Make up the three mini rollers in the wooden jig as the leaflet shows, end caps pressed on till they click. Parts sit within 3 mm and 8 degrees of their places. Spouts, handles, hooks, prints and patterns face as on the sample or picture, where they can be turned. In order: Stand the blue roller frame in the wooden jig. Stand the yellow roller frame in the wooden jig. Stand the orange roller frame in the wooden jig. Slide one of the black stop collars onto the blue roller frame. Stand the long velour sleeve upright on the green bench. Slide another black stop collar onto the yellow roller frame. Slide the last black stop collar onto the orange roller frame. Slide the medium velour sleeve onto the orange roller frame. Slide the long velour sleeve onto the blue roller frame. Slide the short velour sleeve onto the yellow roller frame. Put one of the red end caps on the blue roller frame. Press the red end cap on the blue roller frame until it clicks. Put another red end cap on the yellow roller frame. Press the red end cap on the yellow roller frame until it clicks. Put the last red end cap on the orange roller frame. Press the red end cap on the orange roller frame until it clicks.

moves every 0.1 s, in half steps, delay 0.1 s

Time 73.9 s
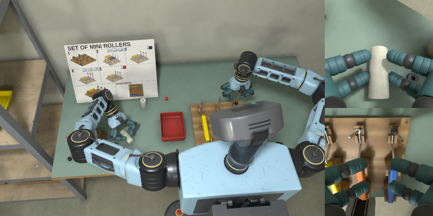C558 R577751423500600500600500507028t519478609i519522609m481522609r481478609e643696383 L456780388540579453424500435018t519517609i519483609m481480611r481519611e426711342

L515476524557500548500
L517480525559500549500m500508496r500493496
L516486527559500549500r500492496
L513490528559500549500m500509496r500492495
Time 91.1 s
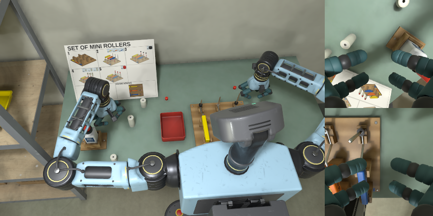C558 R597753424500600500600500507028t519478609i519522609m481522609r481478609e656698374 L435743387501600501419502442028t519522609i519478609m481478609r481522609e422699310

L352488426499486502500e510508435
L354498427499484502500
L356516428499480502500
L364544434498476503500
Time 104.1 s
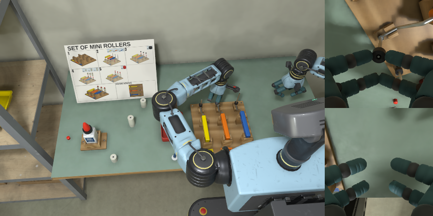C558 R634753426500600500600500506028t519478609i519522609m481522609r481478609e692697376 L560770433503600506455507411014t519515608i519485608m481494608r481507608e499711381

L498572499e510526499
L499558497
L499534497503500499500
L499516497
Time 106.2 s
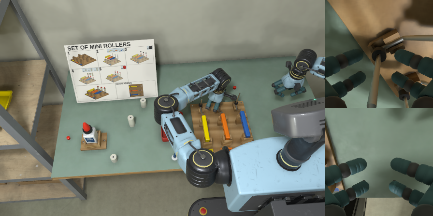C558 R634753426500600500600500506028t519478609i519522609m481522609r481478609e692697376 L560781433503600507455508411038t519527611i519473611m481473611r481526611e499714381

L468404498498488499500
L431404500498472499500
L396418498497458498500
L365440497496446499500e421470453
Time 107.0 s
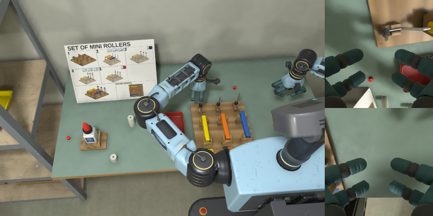C558 R634753426500600500600500506028t519478609i519522609m481522609r481478609e692698376 L530760433503600505496505400038t519527611i519473611m481473611r481526611e479705369

L339500497494438501500
L342510496494438501500
L345520495494438501500
L346532497496436502500e474500463
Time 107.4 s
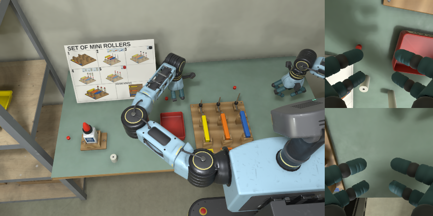C558 R634753426500600500600500506028t519478609i519522609m481522609r481478609e692698376 L504760433502600503530502405038t519527611i519473611m481473611r481526611e471705360

L349544496496438502500
L358552497498440503500
L372558497498444503500
L398552498498454503500
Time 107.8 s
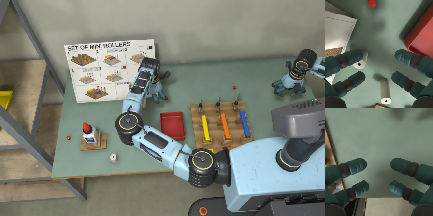C558 R634753426500600500600500506028t519478609i519522609m481522609r481478609e692698376 L477769433501600500564499423038t519527611i519473611m481473611r481526611e469706356

L427542497499466502500
L459524497
L482512498501492503500
hold
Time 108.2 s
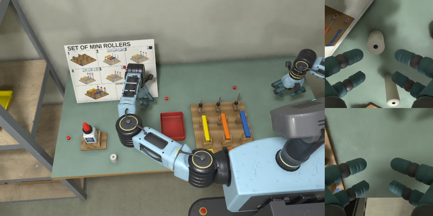C558 R634753426500600500600500506028t519478609i519522609m481522609r481478609e692698376 L468774433501600500575499433038t519527611i519473611m481473611r481526611e469708356

hold
hold
hold
hold
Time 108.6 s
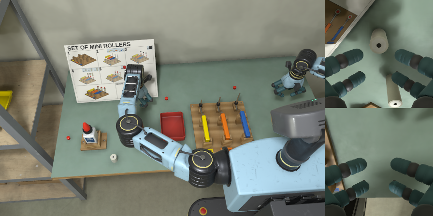C558 R634753426500600500600500506028t519478609i519522609m481522609r481478609e692698376 L468774433500600500575500434038t519527611i519473611m481473611r481526611e469708357

hold
L504496498
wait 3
L501514498
L501530498
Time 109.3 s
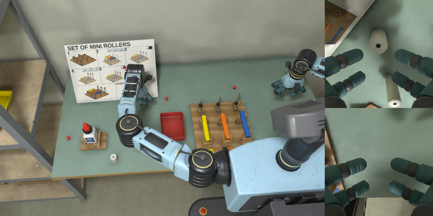C558 R634753426500600500600500506028t519478609i519522609m481522609r481478609e692698376 L468774433500600500575500434038t519527611i519473611m481473611r481526611e469708357

L501546498
L501550498
L501542498
L502530497
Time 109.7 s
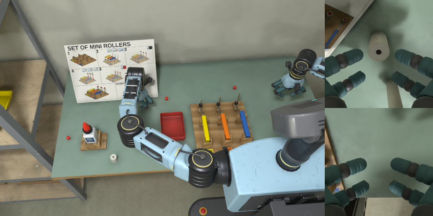C558 R634753426500600500600500506028t519478609i519522609m481522609r481478609e692698376 L468781433500600500575500434038t519527611i519473611m481473611r481526611e470711358

L502516497
hold
hold
L501500498
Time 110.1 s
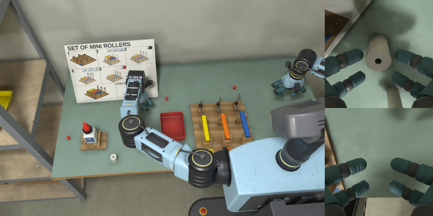C558 R634753426500600500600500506028t519478609i519522609m481522609r481478609e692698376 L468784433500600500575500434038t519527611i519473611m481473611r481526611e471712358

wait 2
Lt500490498i500510498m500510498r500491498
Lt500498499i500502499m500503499r500498499
Lt500497499i500505498m500505498r500495498
Lt500496499i500504499m500504499r500495499
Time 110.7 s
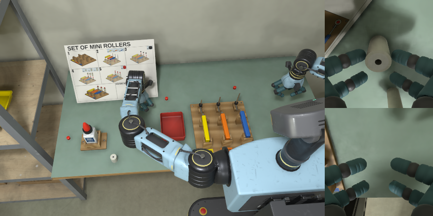C558 R634753426500600500600500506028t519478609i519522609m481522609r481478609e692698376 L468784433500600500575500434030t519523610i519477610m481478610r481522610e471712358

Lt500496498i500505498m500504498r500496498
Lt500494497i500507496m500507496r500494497
Lt500494496i500509494m500508495r500493495
hold
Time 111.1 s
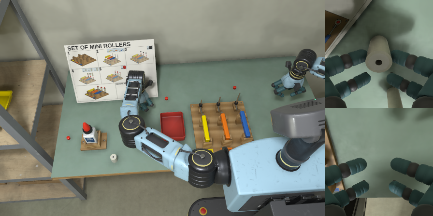C558 R634753426500600500600500506028t519478609i519522609m481522609r481478609e692698376 L468784433500600500575500434023t519519609i519480609m481483608r481517608e471712358

L502486497t500494497i500509495m500505497r500495497
L504462498m500503499r500497499
L527440496500502500500
L565424495500504500500e493470496
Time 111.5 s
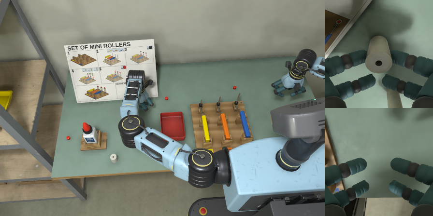C558 R634753426500600500600500506028t519478609i519522609m481522609r481478609e692698376 L468782433500600500575500434022t519519608i519481609m481489604r481512604e470711357

L608424492500508500500
L635430491500512500500
L651440490500512500500
L656446488498514499500
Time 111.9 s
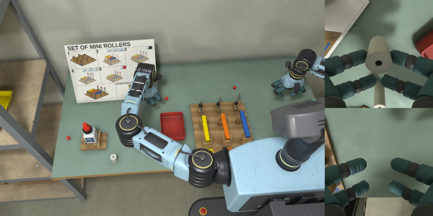C558 R634753426500600500600500506028t519478609i519522609m481522609r481478609e692698376 L485770432500600500572501430022t519519608i519481609m481489604r481511604e470707357

L661450489498512499500e530488542
L661452489498514499500e537486549
L664454488498514499500
L664456488499514497500
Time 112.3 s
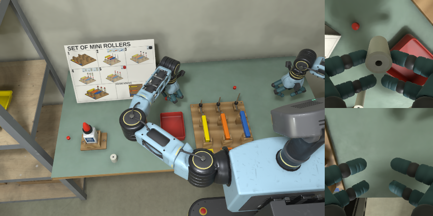C558 R634753426500600500600500506028t519478609i519522609m481522609r481478609e692698376 L510762431499600500566500425022t519519608i519481609m481489604r481511604e475705364

L664456488501512498500
L661456489501512498500
L658458490500512500500e584484565
L651460490498512499500e591480562
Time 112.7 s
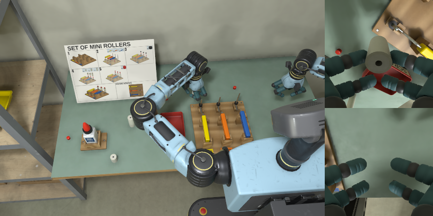C558 R634753426500600500600500506028t519478609i519522609m481522609r481478609e692698376 L540754429500600500560500420022t519519608i519481609m481489604r481511604e486703375

L632464489498512499500
L605472490
L568480492501506498500
L537490495
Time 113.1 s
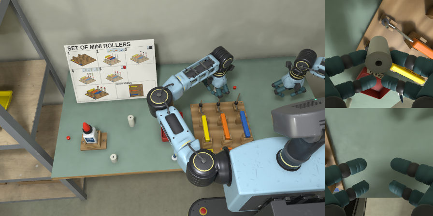C558 R634753426500600500600500506028t519478609i519522609m481522609r481478609e692698376 L558750428499600499556500417022t519519608i519481609m481489604r481511604e498701382

hold
hold
hold
hold
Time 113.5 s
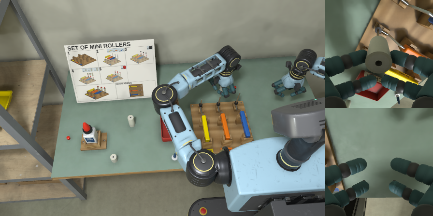C558 R634753426500600500600500506028t519478609i519522609m481522609r481478609e692698376 L561749428500600500555500417022t519519608i519481609m481489604r481511604e499701382

hold
L497498498
L495498497
hold
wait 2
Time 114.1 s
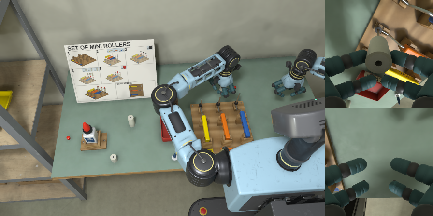C558 R634753426500600500600500506028t519478609i519522609m481522609r481478609e692698376 L560749428500600500555500417022t519519608i519481609m481489604r481511604e499701382

hold
L498518499
L497536498
L497548498
L497548498
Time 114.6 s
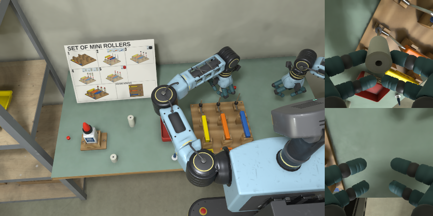C558 R634753426500600500600500506028t519478609i519522609m481522609r481478609e692698376 L560752428500600500556500417022t519519608i519481609m481489604r481511604e499703382

L497540498
L499536497500500500500
L499538497
L499544497
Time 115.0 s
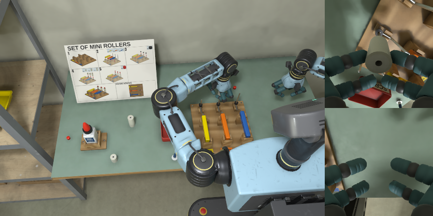C558 R634753426500600500600500507028t519478609i519522609m481522609r481478609e692698376 L560759428500600500556500417022t519519608i519481609m481489604r481511604e499706382

L499558497
L498568496
L499562497
L498550499e506518499
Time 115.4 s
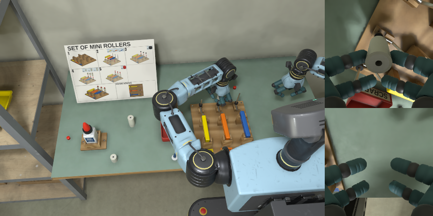C558 R634753426500600500600500506028t519478609i519522609m481522609r481478609e692698376 L560770428500600499555500417022t519519608i519481609m481489604r481511604e499710382

L499530497e504506501
hold
hold
hold
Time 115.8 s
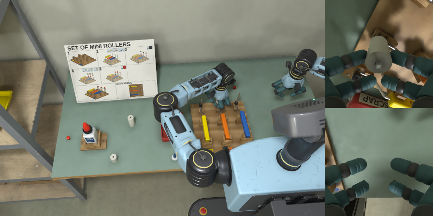C558 R634753426500600500600500506028t519478609i519522609m481522609r481478609e692697376 L560774428500600500555500417022t519519608i519481609m481489604r481511604e499711382

hold
Lt500498499i500505497
Lt500501500i500500499
L498498499t500502500i500498500m500498500r500502500
Lt500504500i500496500m500496500r500504500
Lt500507503i500493503m500488504r500512504
Lt500508504i500492504m500487506r500512506
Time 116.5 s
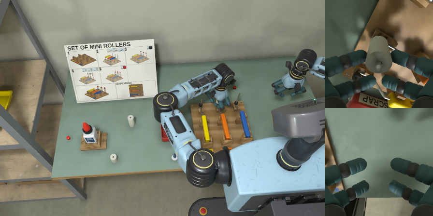C558 R634753426500600500600500506028t519478609i519522609m481522609r481478609e692697376 L560774428500600500555500417028t519522609i519478609m481487605r481513604e499711382

Lt500504502i500496502m500489505r500511505
Lm500493504r500507504
Lm500496502
hold
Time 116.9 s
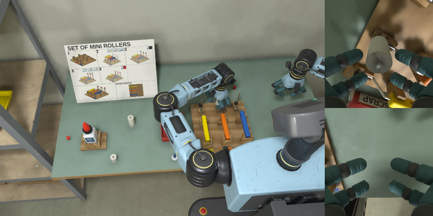C558 R634753426500600500600500506028t519478609i519522609m481522609r481478609e692697376 L560773428500600500555500417038t519527611i519473611m481474611r481526611e499711382

L498488496r500502501
L494470494
L478454476m500499500
L451448451
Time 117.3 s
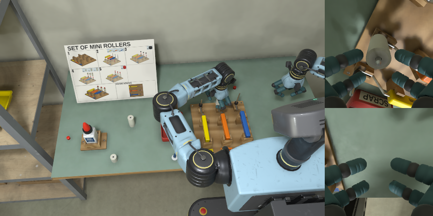C558 R634753426500600500600500506028t519478609i519522609m481522609r481478609e692697376 L559770427500600500555500417038t519527611i519473611m481474611r481527611e498710381

L422450426
L396456414
L378466417
L367476426
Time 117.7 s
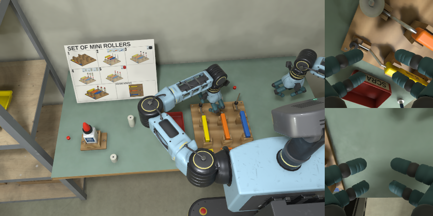C558 R634753426500600500600500506028t519478609i519522609m481522609r481478609e692697376 L542762414500600501555501417038t519527611i519473611m481473611r481527611e482707371

L359484438e403484393
L353490446e413482385
L351494454
L348498462
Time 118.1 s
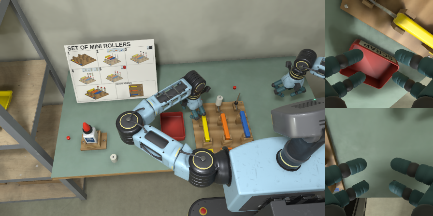C558 R634753426500600500600500506028t519478609i519522609m481522609r481478609e692697376 L522761407501600501555500417038t519527611i519473611m481473611r481527611e466704353

L346502468
L345506477
L345512484
L345516491
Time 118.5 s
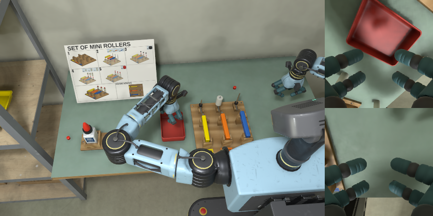C558 R634753426500600500600500506028t519478609i519522609m481522609r481478609e692697376 L497761403501600500555500417038t519527611i519473611m481473611r481527611e460703335

L346520497
L346522504
L350526509
L357526513
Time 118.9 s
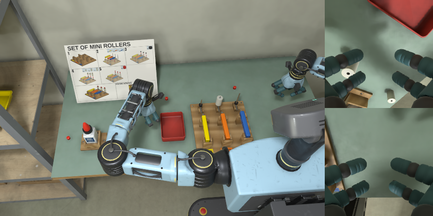C558 R634753426500600500600500506028t519478609i519522609m481522609r481478609e692697376 L472765403501600499555499417038t519527611i519473611m481473611r481527611e458702328

L379526513
L406520512
L440514508
L469506503
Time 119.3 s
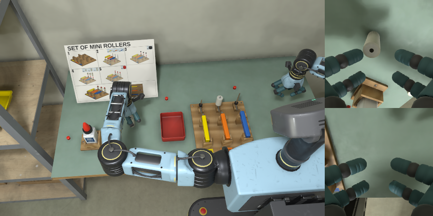C558 R634753426500600500600500507028t519478609i519522609m481522609r481478609e692697376 L454769406501600499555499417038t519527611i519473611m481473611r481527611e459703330

hold
hold
hold
hold
hold
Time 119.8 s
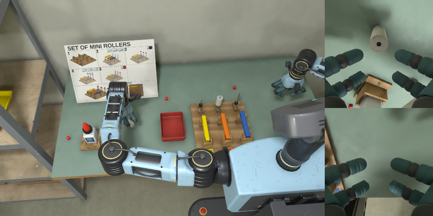C558 R634753426500600500600500506028t519478609i519522609m481522609r481478609e692697376 L453769406500600500555500417038t519527611i519473611m481473611r481527611e459703330

hold
L503498499
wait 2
L506518499
L506536499
L506556499
L504562501
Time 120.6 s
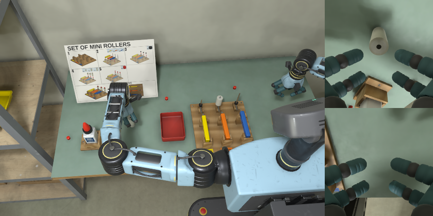C558 R634753426500600500600500506028t519478609i519522609m481522609r481478609e692697376 L454774406500600500555500417038t519527611i519473611m481473611r481527611e459704331

L503554499
L502540497
L502522497
hold
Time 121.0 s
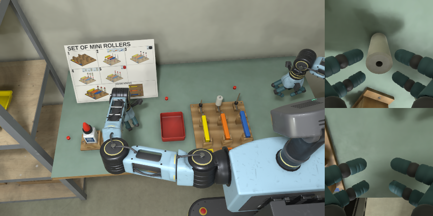C558 R634753426500600500600500506028t519478609i519522609m481522609r481478609e692697376 L454781406500600499555499417038t519527611i519473611m481473611r481527611e459706332

hold
hold
hold
Lt500490498i500510498m500510498r500490498
hold
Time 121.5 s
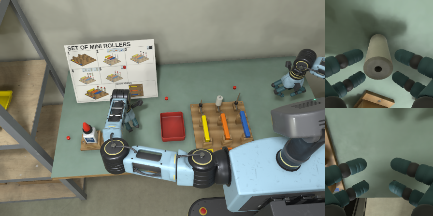C558 R634753426500600500600500506028t519478609i519522609m481522609r481478609e692697376 L454782406500600500555500417030t519523610i519477611m481477611r481524611e459706332

Lt500494499i500506499m500506499r500494499
Lt500498498i500504497m500504497r500497497
Lt500497497i500507495m500505496r500496496
Lt500495496i500510494m500507495r500493495
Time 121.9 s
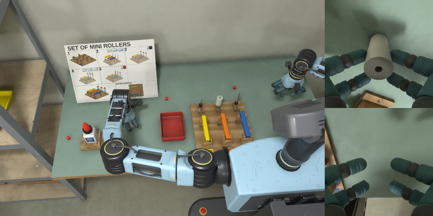C558 R634753426500600500600500506028t519478609i519522609m481522609r481478609e692697376 L454782406500600500555500417023t519520609i519480609m481484607r481517608e459706332

L503486499i500509495r500494496
L503464499t500494497m500505498r500495498
L527444503i500509495
L567434511
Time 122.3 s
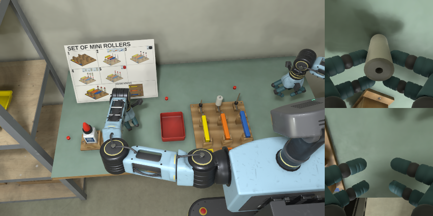C558 R634753426500600500600500506028t519478609i519522609m481522609r481478609e692697376 L456777407500600500556500417022t519519609i519481609m481489605r481512605e459705332

L609434517e502488516
L636440523e505490529
L649448524e510490547
L654452525e516500559
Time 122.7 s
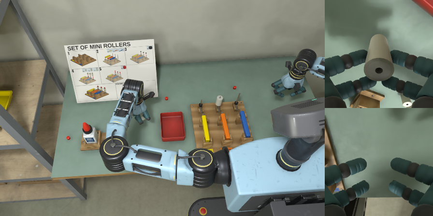C558 R634753426500600500600500506028t519478609i519522609m481522609r481478609e692697376 L477767411500600500555500417022t519519609i519481609m481490604r481511605e460704335

L655456526e522500572
L657458524e527500578
L658460526
L658460526
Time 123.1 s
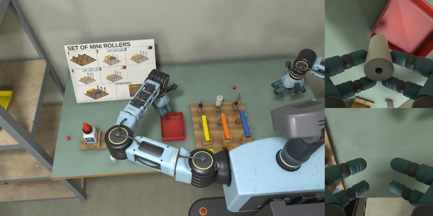C558 R634753426500600500600500507028t519478609i519522609m481522609r481478609e692698376 L502761415499600500556500417022t519519609i519481609m481490604r481511605e463703347

L658460526i500508496m500499501
L657462524
L657462524e573492596
L655462526e586486598
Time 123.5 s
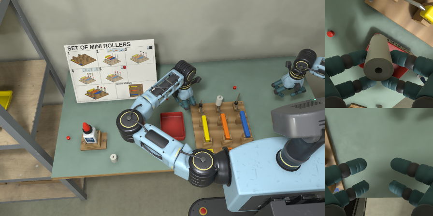C558 R634753426500600500600500507028t519478609i519522609m481522609r481478609e692697376 L524755419499600500556500417022t519519608i519480609m481489605r481511605e473703363

L657462524e596482595
L657462524t500495498r500501501
L655462526
L655462526
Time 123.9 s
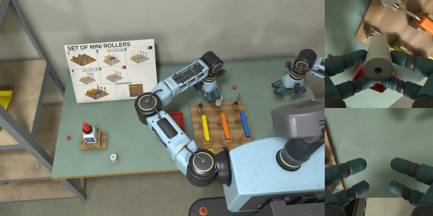C558 R634753426500600500600500506028t519478609i519522609m481522609r481478609e692698376 L550749424499600499556500417022t519519609i519480609m481489605r481512605e490700377

L654462525m500499500
L648464523
L628468520t500496498i500508496r500501500
L600476516e595480520
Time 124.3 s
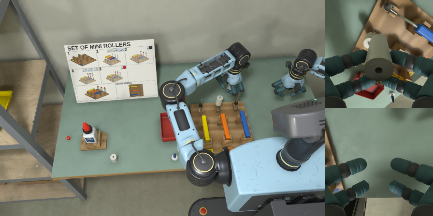C558 R635753426500600500600500506028t519478609i519522609m481522609r481478609e692698376 L576743428499600499556500417022t519519609i519480609m481488605r481512606e511698386

L564484509
L531492504t500495497
Li500509495m500501500r500499499
hold
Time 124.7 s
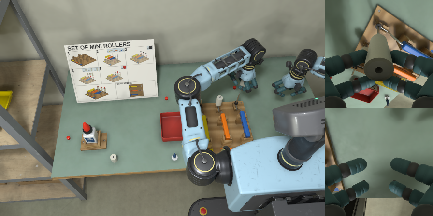C558 R634753426500600500600500507028t519478609i519522609m481522609r481478609e692697376 L582742429500600499556500417022t519519609i519480609m481488605r481513605e519696387

L498498499
hold
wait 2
L495498497
hold
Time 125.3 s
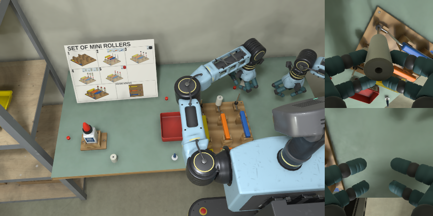C558 R634753426500600500600500506028t519478609i519522609m481522609r481478609e692697376 L582742430500600500555500417022t519519609i519480609m481489605r481512605e519696387

L495500497
Lm500499500
L497500498i500508496r500500501
hold
hold
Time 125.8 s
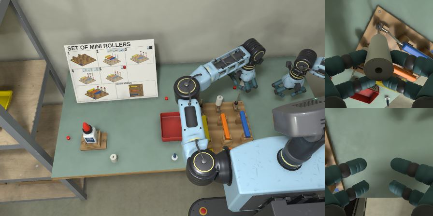C558 R634753426500600500600500506028t519478609i519522609m481522609r481478609e692697376 L582742430500600500555500417022t519519609i519480609m481488605r481512605e518696387

L498520496
L498538496
L498548496
L498546499
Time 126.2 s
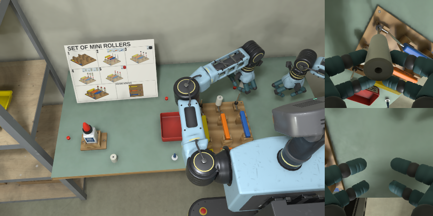C558 R634753426500600500600500506028t519478609i519522609m481522609r481478609e692697376 L582747429500600500555500417022t519519609i519480609m481488605r481512606e518698387

L498540499
L498538499
L498546496
L498562496
